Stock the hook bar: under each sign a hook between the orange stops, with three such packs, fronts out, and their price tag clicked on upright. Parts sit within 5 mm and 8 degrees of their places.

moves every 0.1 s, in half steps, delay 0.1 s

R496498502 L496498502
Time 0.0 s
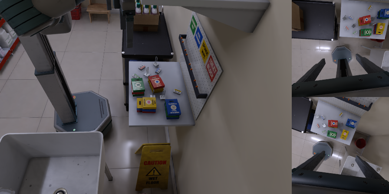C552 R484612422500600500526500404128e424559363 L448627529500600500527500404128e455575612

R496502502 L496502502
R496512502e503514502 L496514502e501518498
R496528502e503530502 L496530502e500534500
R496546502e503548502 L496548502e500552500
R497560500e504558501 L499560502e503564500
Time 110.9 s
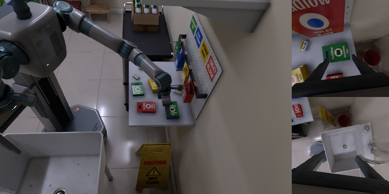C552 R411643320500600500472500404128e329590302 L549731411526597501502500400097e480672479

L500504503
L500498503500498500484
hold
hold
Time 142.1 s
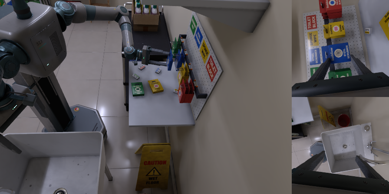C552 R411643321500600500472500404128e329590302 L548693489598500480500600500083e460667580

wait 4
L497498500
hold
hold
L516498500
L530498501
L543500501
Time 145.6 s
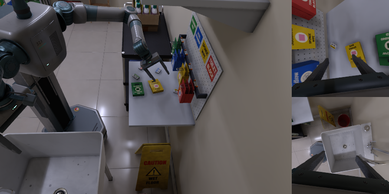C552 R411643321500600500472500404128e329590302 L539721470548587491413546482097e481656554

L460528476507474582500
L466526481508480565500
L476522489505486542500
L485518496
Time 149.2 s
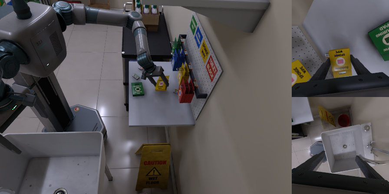C552 R411643321500600500472500404128e329590302 L543725458559580504426552542078e487653537

L520450490563554435500
L518448494569548435500
L516438490573542436500
L517424485576536435500
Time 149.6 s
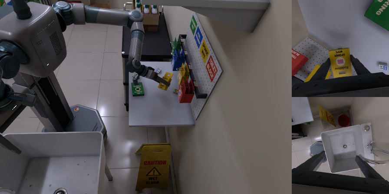C552 R411643321500600500472500404128e329590302 L546717456585552506464550579078e489649530

L520404475578528437500e514460414
L522390466577520441500
L526394467566512448500e508464422
L528414474552506460500e504486447
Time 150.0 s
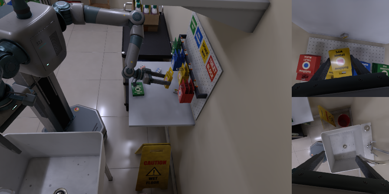C552 R411643321500600500472500404128e329590302 L550702452598516506491518598078e491642516

L525446487533502475500e501500473
L518470496517500485500
hold
L503494502
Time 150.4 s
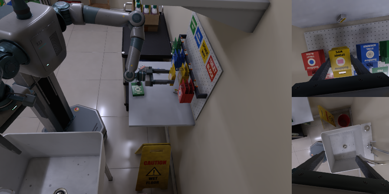C552 R411643321500600500472500404128e329590302 L553694449600501506494500600078e491642513

hold
hold
hold
hold
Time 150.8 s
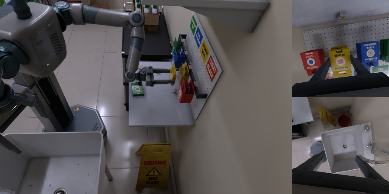C552 R411643321500600500472500404128e329590302 L554693449600500506494500600078e491642513

hold
hold
L499498504
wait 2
L513498505e499516512
L531498506e498522519
L542500508e498522519
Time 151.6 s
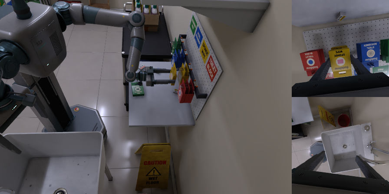C552 R411643321500600500472500404128e329590302 L556693449600500506494500600078e491644515

L543500506
L529500505
hold
L503498502
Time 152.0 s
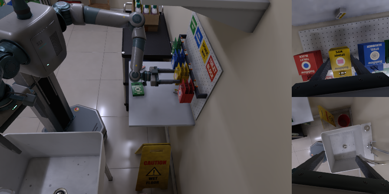C552 R411643321500600500472500404128e329590302 L562694450600500506494500600078e491645516

hold
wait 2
L499498502500500500516
hold
hold
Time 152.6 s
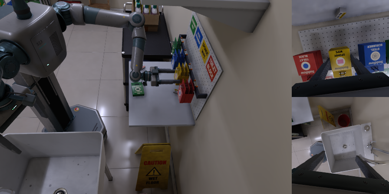C552 R411643321500600500472500404128e329590302 L562694450600500506494500600094e491645516

L498498503
L495498503
L488500503499500502500
L466506504492500507500
L437514506480498515500
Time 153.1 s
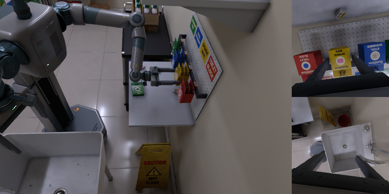C552 R411643321500600500472500404128e329590302 L561694450600500506494500600094e491645516

L401528509465496528500
L369544514448492543500e493532545
L345556516435486553500e490544548
L333560519429480561500e486556550
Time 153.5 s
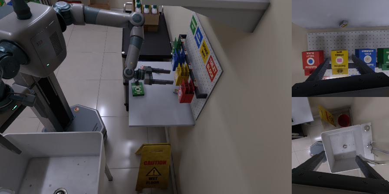C552 R411643321500600500472500404128e329590302 L545699451598518506490519598094e490649523

L333564519428474563503e483568545
L342562516429466564500
L368562516433458567500
L401558509437452567500
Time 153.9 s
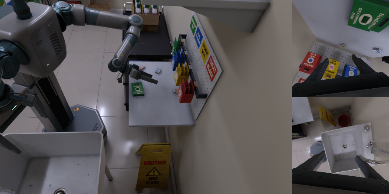C552 R411643321500600500472500404128e329590302 L519709453584553505465548581097e487661530

L435556508441446568500
L459552503447442568500
L472548503453438567500e483532525
L476544501460436568500e492508519
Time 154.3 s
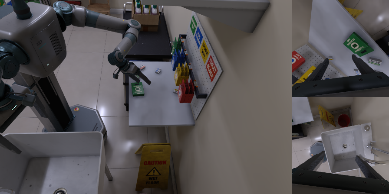C552 R411643321500600500472500404128e329590302 L509717454561579505431550552097e484668534

L473538502465432567500e495504513
L467532507474430566500e494512508
L461524510480436561500e491522508
L460520515486446550500e493516509
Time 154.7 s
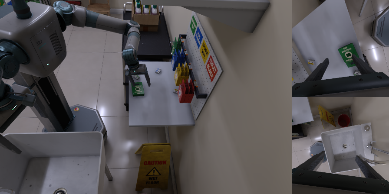C552 R411643321500600500472500404128e329590302 L505725454521598502402521507097e483671537

L466516514493462535500e497502510
L477512510497478520500e501490508
L488508506e503486505
hold
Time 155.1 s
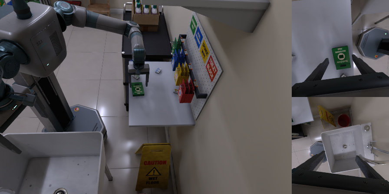C552 R411643321500600500472500404128e329590302 L500727456501600500401501486097e482671538

hold
hold
hold
L499512502500498500500
L499528502
